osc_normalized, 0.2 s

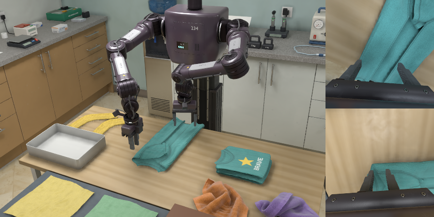R 571 -90 77, 0 0 -100, -100 0 0, 29. L 294 39 67, 0 0 -100, 35 -94 0, 90. Base. Camera 1690 683 985, -77 -42 -47, -46 89 -5

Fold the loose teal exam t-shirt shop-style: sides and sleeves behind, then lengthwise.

[0.000, 0.002, -0.003, 0.000, 0.000, 0.000, 0.47, 0.170, 0.087, 0.039, -0.001, 0.001, 0.206, -0.54, 0.000, 0.000, 0.000]
